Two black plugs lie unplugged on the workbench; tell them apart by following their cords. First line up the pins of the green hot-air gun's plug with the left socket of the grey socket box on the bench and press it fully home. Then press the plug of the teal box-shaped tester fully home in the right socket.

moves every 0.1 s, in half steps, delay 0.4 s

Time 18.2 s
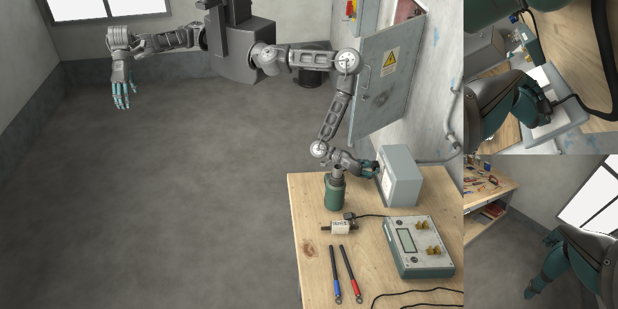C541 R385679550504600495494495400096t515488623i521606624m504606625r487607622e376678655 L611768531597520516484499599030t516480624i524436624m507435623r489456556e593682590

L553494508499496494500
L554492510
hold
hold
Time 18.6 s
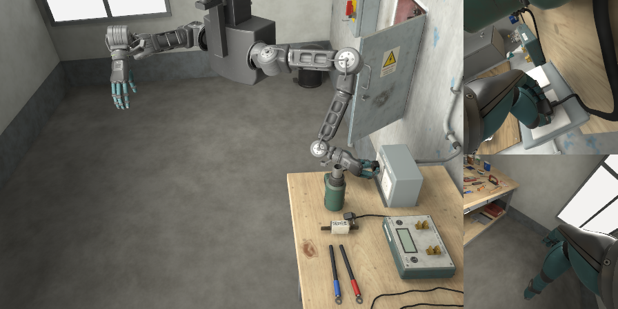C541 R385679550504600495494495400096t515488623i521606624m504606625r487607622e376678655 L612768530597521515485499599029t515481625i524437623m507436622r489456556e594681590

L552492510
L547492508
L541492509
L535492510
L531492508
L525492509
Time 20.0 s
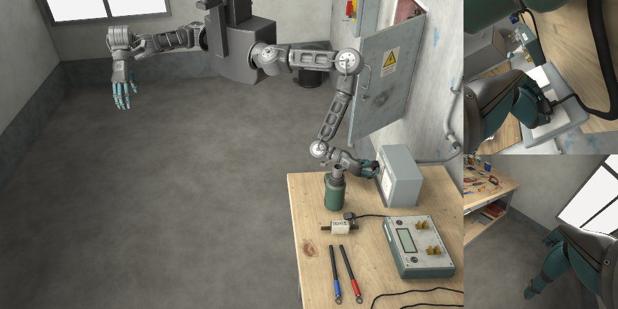C541 R386679550505600495494495400096t515488623i521606624m504606625r487607622e376678654 L611768531597520515485499599030t515480624i523435624m506435624r489456556e593682589

hold
hold
L498502502500500500500
hold
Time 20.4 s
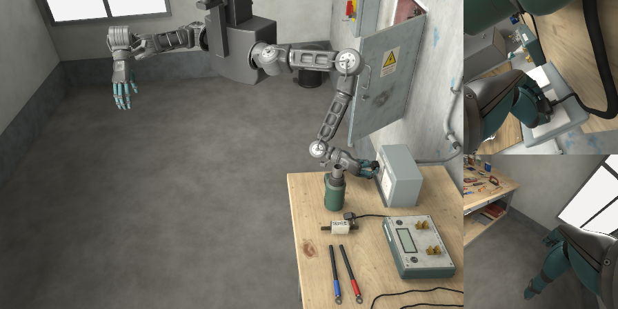C541 R386680550505600495494495400096t515488623i521606624m504606625r487607622e376677654 L611767531597519515485499599030t515478624i523434625m506433624r489456556e593682589

hold
hold
L500500500500500500500
hold
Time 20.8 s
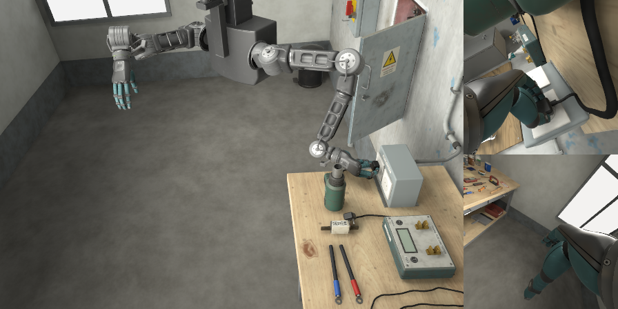C541 R386680550505600495494495400096t515488623i521606624m504606625r487607622e376678655 L611768531597518514486499599030t515478624i522434625m507433624r489456556e593682589

hold
hold
Lt505455481i499522492m498520491
L496500500500496500500t502478495i500510498m499509497
L494498501500494500500t500501500i499500500m501500500
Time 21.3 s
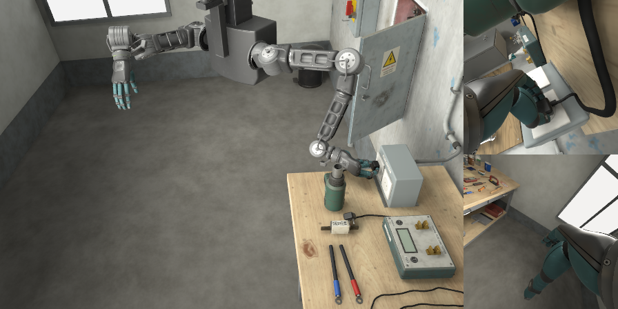C541 R386680550505600495494495400096t515488623i521606624m504606625r487607622e376678655 L611768531597519513487499599029t515478624i522434625m507434624r489456556e593682589

L492498503t500502500i499498500m501498500
L494500503t500504499i499496500m500496500
Lt500511499i499487500m500488500r500502503
Lt500520499i500473499m499474499r500501505
Lt500516500i501480500m499480500r500501505
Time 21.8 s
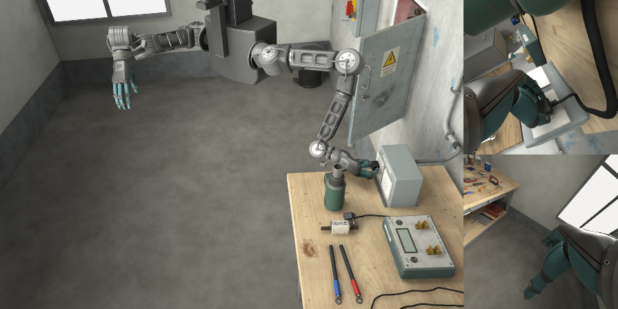C541 R386680550505600495494495400096t515488623i521606624m504606625r487607622e376678655 L611767531597519515485499599032t515480625i523433625m507432625r489456556e593682589

Lt500508500i501491499m499490500r500501506
Li501500500
Lt500499500m500501500r501501504
hold
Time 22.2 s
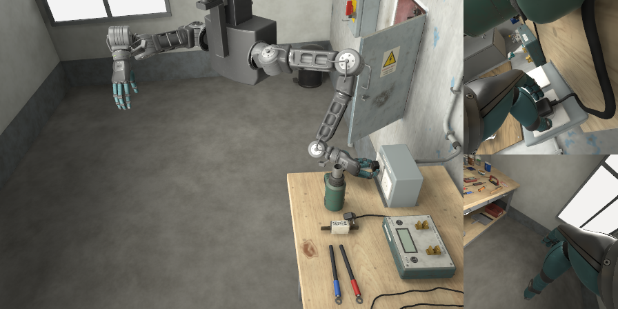C541 R386680550505600495494495400096t515488623i521606624m504606625r487607622e376678655 L610767531597519516484499599060t515492624i522417626m507417625r490458558e593682588

hold
hold
hold
L492498499
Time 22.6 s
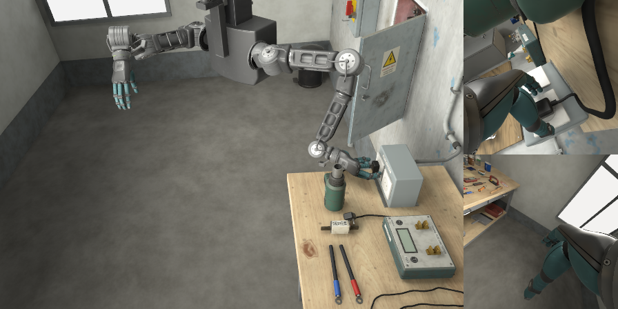C541 R386680550505600495494495400096t515488623i521606624m504606625r487607622e376678655 L610767531597519516484499599077t515499624i524408625m506407625r490459565e593682588

L480496498
L467490494502498504500
L458482489505498507500
L461468480510498517500
L473456475515500526500
L486446467518502534500
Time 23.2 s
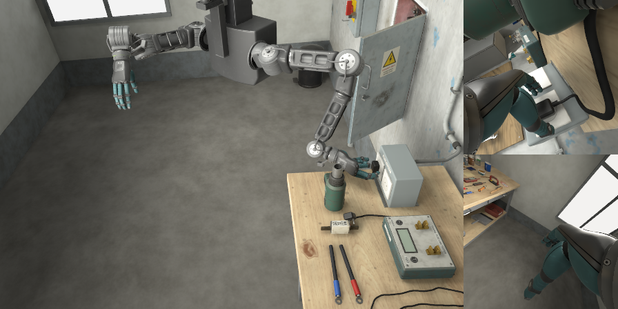C541 R386680550505600495494495400096t515488623i521606624m504606625r487607622e376678655 L608767531597519516484499599076t515499624i524408625m506408625r491459566e593683588

L492442465518502536500
L491440461518504536500e516490550
L491442459516506534500e513500541
L493442457514510535500
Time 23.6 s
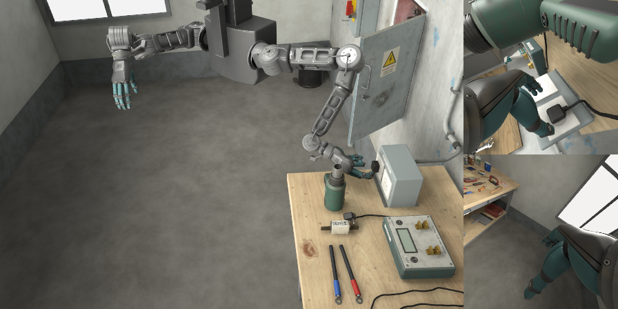C541 R386680550505600495494495400096t515488623i521606624m504606625r487607622e376678655 L601760527593531518484489598076t515499624i524408625m506408625r491459566e594681592

L493442457512512535500
L493444457512516535500
L491446455512518535500
L491450455510522533500
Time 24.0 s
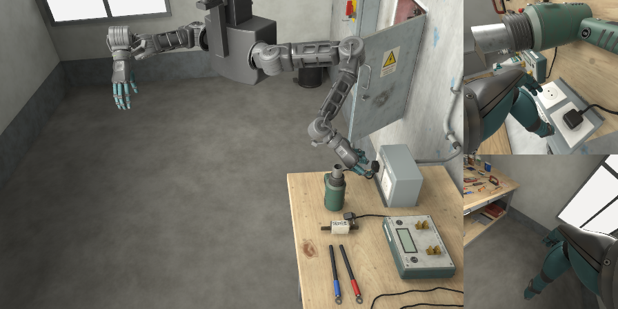C541 R386680550505600495494495400096t515488623i521606624m504606625r487607622e376678655 L598750519584550520492474596076t515499624i524408625m506408625r491459566e598678602

L488452453508524531500
L489458455507526527500e498518484
L487462455507528525500e498522480
L483468458507532523500
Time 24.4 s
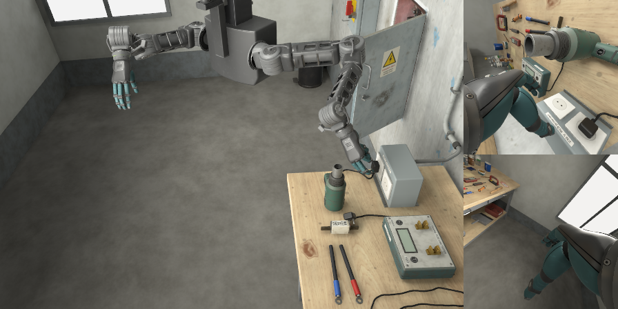C541 R386680550505600495494495400096t515488623i521606624m504606625r487607622e376678655 L596739510572568517511466593076t515499624i524408625m506408625r491459566e599679606

L483474460507534521500
L481484462506536517500
L480488464506536515500
L478496468505538511500
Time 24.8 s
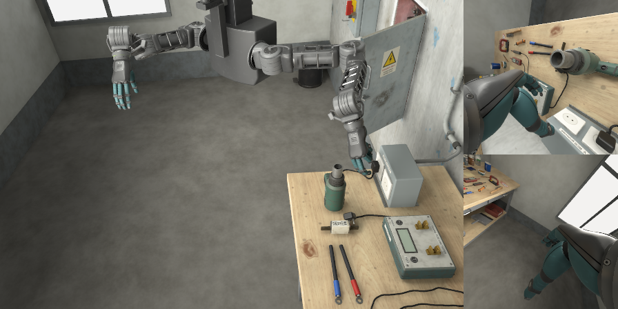C541 R386680550505600495494495400096t515488623i521606624m504606625r487607622e376678655 L593731500560580508534465587076t515499624i524408625m506408625r491459566e598682603

L476502471505538509500
L477510473505538505500
L475514475506540503500
L475520479508540503500
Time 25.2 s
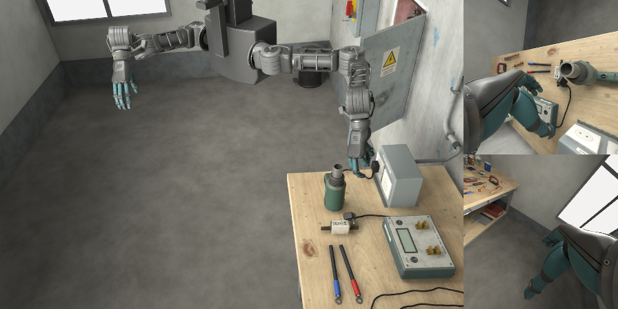C541 R386680550505600495494495400096t515488623i521606624m504606625r487607622e376677655 L589728492550587498559468574076t515499624i524408625m506408625r491459566e597684597

L474526481508540501500
L472532483508538499500
L472538485508538497500
L470546487509538495500
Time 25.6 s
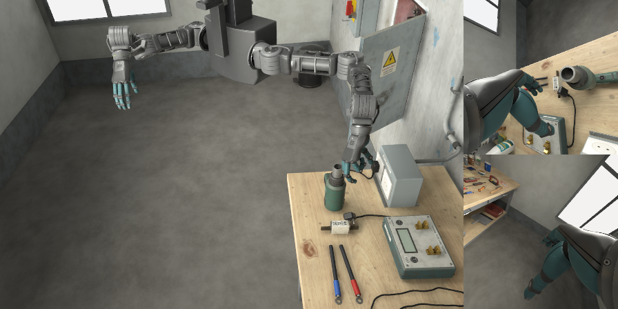C541 R386680550505600495494495400096t515488623i521606624m504606625r487607622e376677655 L584730487545589488578468553076t515499624i524408625m506408625r491459566e594686591

L471554491509538493500
L469562494511538493500
L471570495511538491500
L473576497511534491500
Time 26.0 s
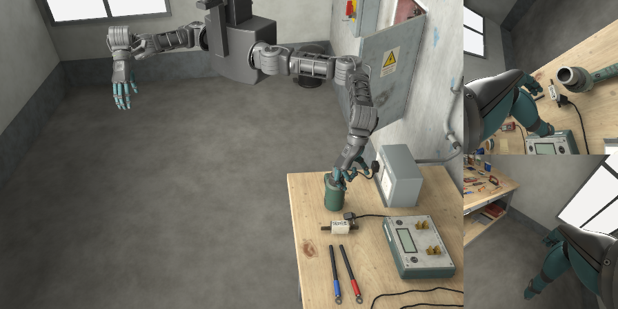C541 R386680550505600495494495400096t515488623i521606624m504606625r487607622e376677655 L578736483541589482589465529076t515499624i524408625m506408625r491459566e591688584

L478580499509528491500
L488570499505520493500
L496556498503512496500
L502534500
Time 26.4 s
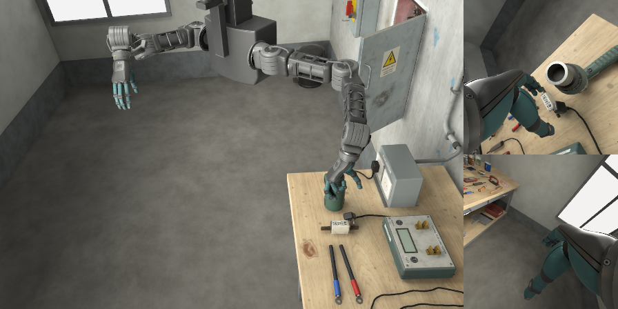C541 R386680550505600495494495400096t515488623i521606624m504606625r487607622e376677655 L572749481541588477591458501076t515499624i524408625m506408625r491459566e587689577

L500516500
hold
L500500500
hold
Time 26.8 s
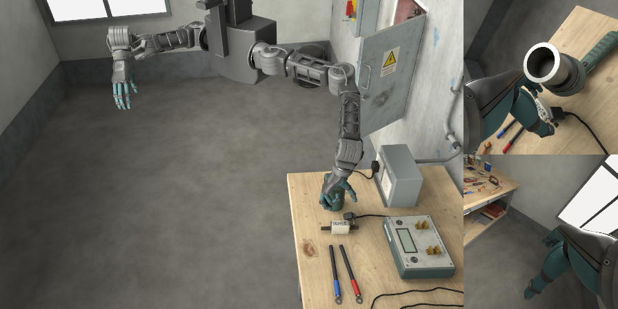C541 R386680550505600495494495400096t515488623i521606624m504606625r487607622e376677655 L570761481542588476589455489076t515499624i524408625m506408625r491459566e583690572

L502502500500502500500t500493500i500505500m500505500
L508512497502502500500
L515524494504502500500t500493500i500505500m500505500
L521532493504502500500t500494500i500505500m500505500
L523536493t500495500i500505500m500505500
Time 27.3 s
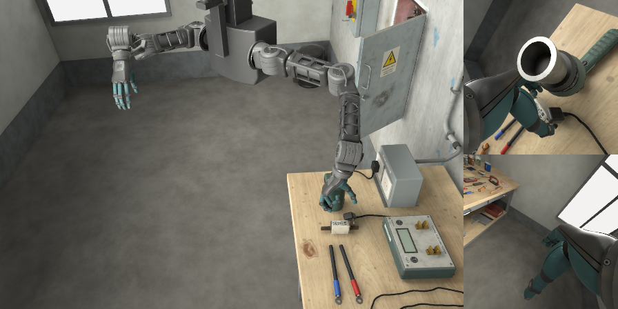C541 R386680550505600495494495400096t515488623i521606624m504606625r487607622e376677655 L570764481542588476588455488076t515499624i524408625m506408625r491459566e582690572

L522534495t500495500i500505500m500505500
L517530494t500496500i500505500m500505500
L511524495t500496500i500505500m500505500
L508516497t500496500i500505500m500505500
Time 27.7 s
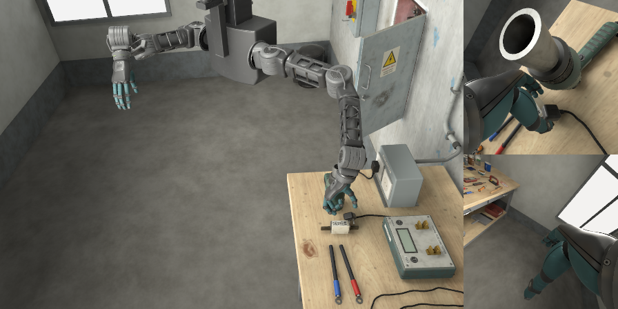C541 R386680550505600495494495400096t515488623i521606624m504606625r487607622e376677655 L573768480541588477588455486059t515489624i524415625m506415625r491459566e580691570

L506508499i500505500m500505500
Lt500497500i500505500m500505500
Lt500497500i500505500m500505500
L498500500t500497500i500505500m500505500
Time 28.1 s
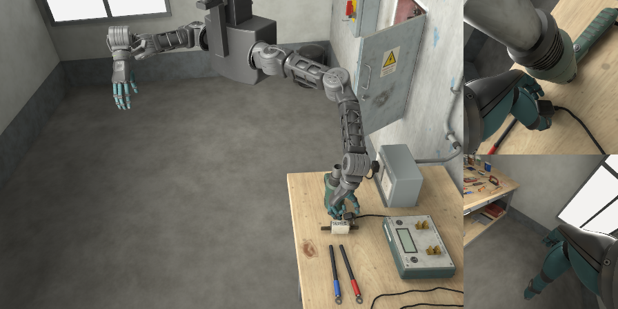C541 R386680550505600495494495400096t515488623i521606624m504606625r487607622e376677655 L576774479541588477588455486048t515484624i524422625m506422625r491459566e578692567

Lt500497500i500505500m500505500
Lt500496500i500505500m500505500
Lt500501500i500505500m500499500
Lt500498500i500501500m500501500
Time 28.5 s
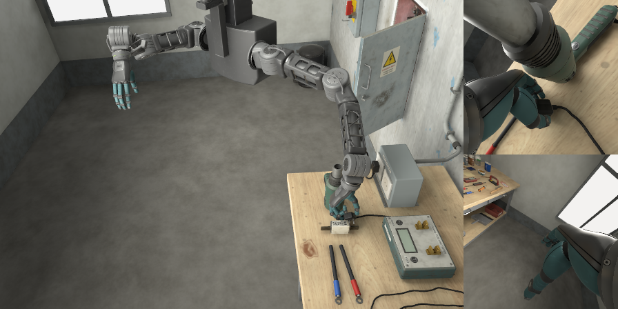C541 R386680550505600495494495400096t515488623i521606624m504606625r487607622e376677655 L577775479541588477588455486038t515481624i524428625m506428625r491459566e578693567

Lt501481496i499508498m500509497r500500498
Lt503466489i498515495m499516494r500500497
Lt504460485i497520493m499519492
Lt504462485r499500497
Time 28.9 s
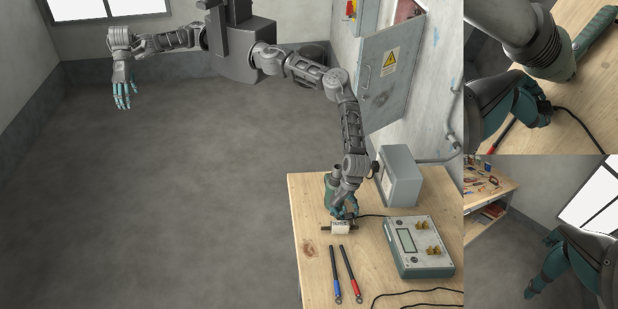C541 R386680550505600495494495400096t515488623i521606624m504606625r487607622e376677655 L576775479541588477588455486034t515481624i524433626m506430625r491459566e578693567

Lt504461484i498522492m499521491r499500497
Lr500500497
Lr500499497
hold
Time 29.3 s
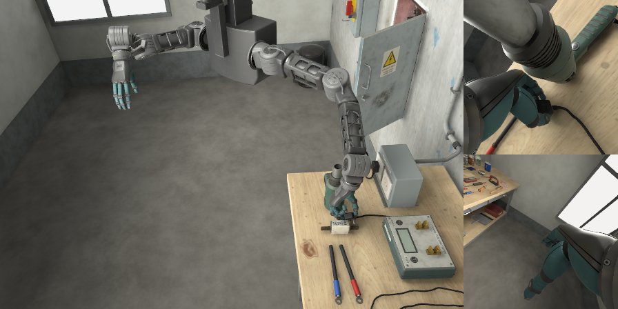C541 R386680550505600495494495400096t515488623i521606624m504606625r487607622e376677655 L577775479541588477588455486030t515477624i523433626m506432625r490459563e578693567

L500498500r500499497
L506484501
L516464502502496502500
L528444501503486506500r500499499
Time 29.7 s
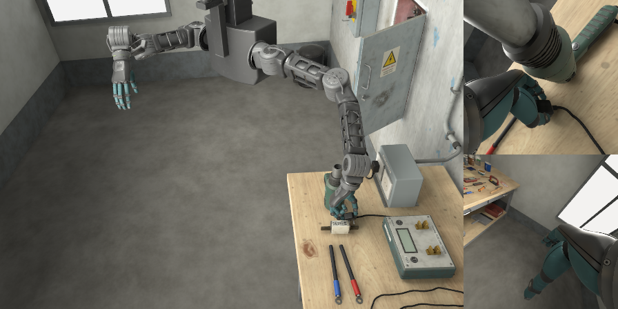C541 R386680550505600495494495400096t515488623i521606624m504606625r487607622e376677655 L577775479541588477588455486030t515477624i525433625m506432625r490459559e578693567

L534434498501474512500
L536436498502466514500
L532448500502464514500
L529460503501462510500
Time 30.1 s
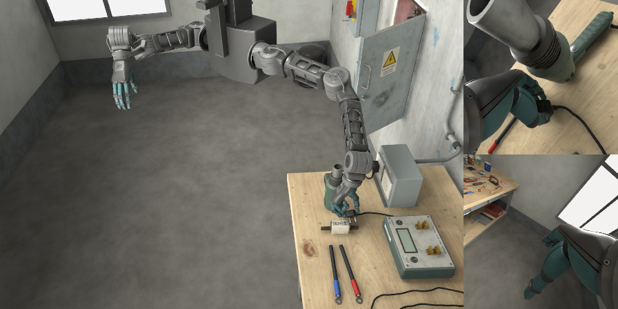C541 R386680550505600495494495400096t515488623i521606624m504606625r487607622e376677655 L578770479541589479589456487030t515477624i525433625m506432625r490458556e578692568

L525468503501460508500e516500516
L523476505500458504500e519500520
L519482508498458502500e521498526
L519486510496460500500e526496531
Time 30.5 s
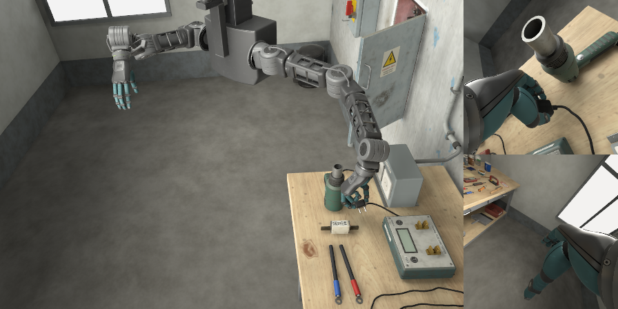C541 R386680550505600495494495400096t515488623i521606624m504606625r487607622e376677655 L585759480536593489593465508030t515477624i525433625m506432625r490457556e580691570

L518490512496460498500
L518492516494460497500
L514496516491460495500
L515500520491462493500
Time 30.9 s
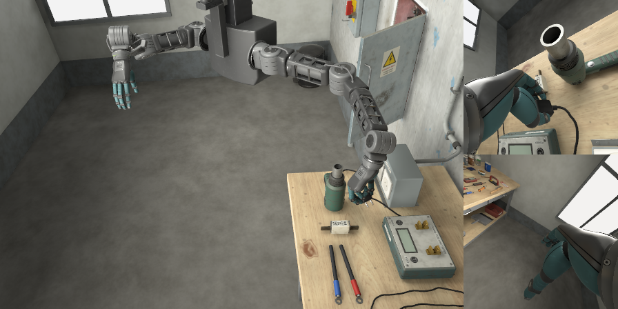C541 R386680550505600495494495400096t515488623i521606624m504606625r487607622e376677655 L589754481535594499588467534030t515477624i525433625m506432625r490457556e584690574

L513502521489462491500
L513504523487462490500
L513506523484464488500
L511510525484466488500
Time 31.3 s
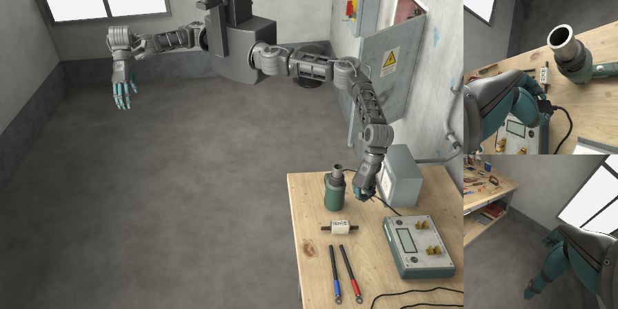C541 R386680550505600495494495400096t515488623i521606624m504606625r487607622e376678655 L592753485537593504574468559030t515477624i525433625m506432625r490457556e589689581

L509512527482466486500
L512516529480466486500
L512518531480466486500e510480533
L510520531478468486500e510488531
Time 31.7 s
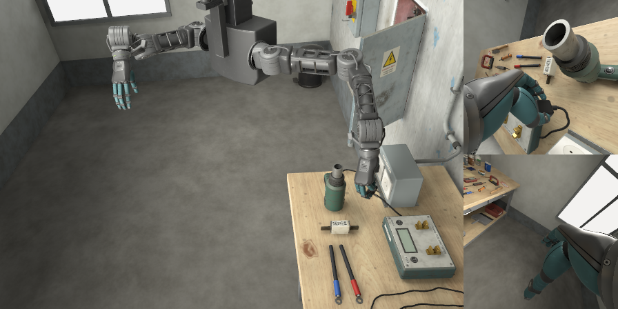C541 R386680550505600495494495400096t515488623i521606624m504606625r487607622e376678655 L595754489543590506554469578030t515477624i525433625m506432625r490457556e594685590

L508520533476470485500e510496529
L510522533476472485500
L512524535474472485500
L512524533474474487500
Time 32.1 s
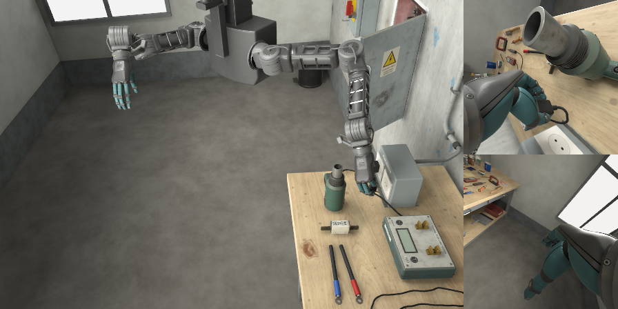C541 R386680550505600495494495400096t515488623i521606624m504606625r487607622e376678655 L598758495550586505531476592030t515477624i525433625m506432625r490457556e596680597

L512522531476478487500t505461484i496522492m500520492
L511520525481482490500
L512518519485488492500
L509512511491492495500
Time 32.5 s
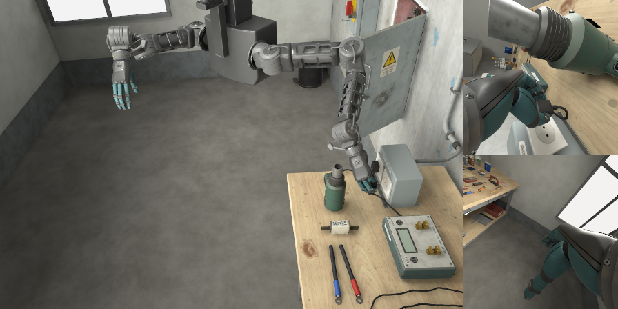C541 R386680550505600495494495400096t515488623i521606624m504606625r487607622e376678655 L600762502558581501511491599030t515477624i525433625m506432625r490457556e598680603

hold
L502500500
hold
hold
